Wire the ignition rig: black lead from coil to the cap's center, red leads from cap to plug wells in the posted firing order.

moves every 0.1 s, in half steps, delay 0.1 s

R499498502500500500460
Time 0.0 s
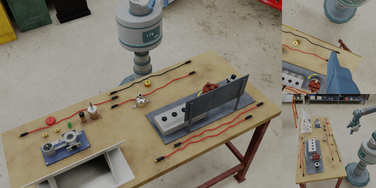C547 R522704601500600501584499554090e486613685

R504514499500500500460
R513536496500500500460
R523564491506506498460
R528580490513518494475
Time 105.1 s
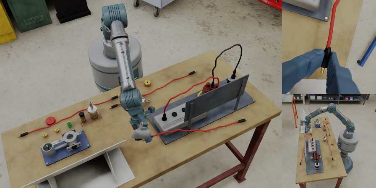C547 R491775432524596485537477410012e460663522

R435496592511512503500
R429498585509516502500
R419500573507520502500
R411500559505522503500
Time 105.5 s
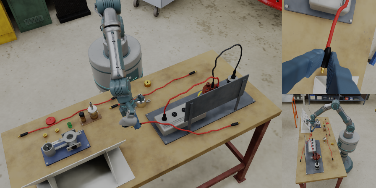C547 R477774450522597490529483406012e453652532

R402506536503526503500
R399514517501526502500
R410540505502524501500
R426566505507520502500
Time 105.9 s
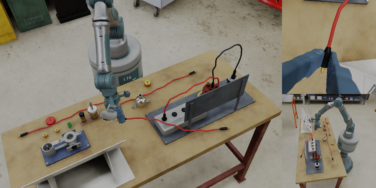C547 R457776458519597488512485402012e445648537

R449590504509516504500
R468594503509510504500
R484580502507506502500
R495554504
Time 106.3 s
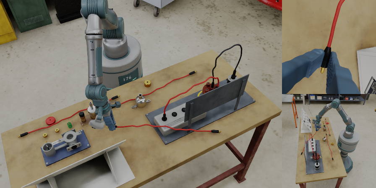C547 R446793459517598492501492400012e440657527

R499524502
hold
R501498502
hold
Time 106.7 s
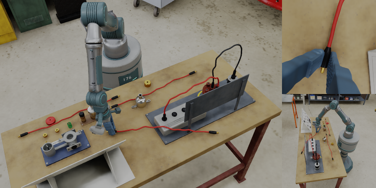C547 R445801459516598493499493400012e439661522

R501498502500500500513
R501496502
R500496500
hold
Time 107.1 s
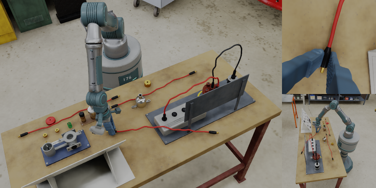C547 R445801459516598493499493400018e439661522

hold
hold
hold
hold
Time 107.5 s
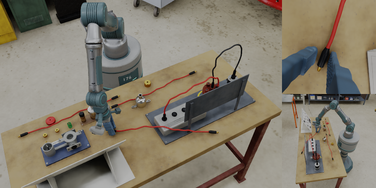C547 R445801458516598493499493400025e439661522

hold
hold
R501472502
R499448504498494501500
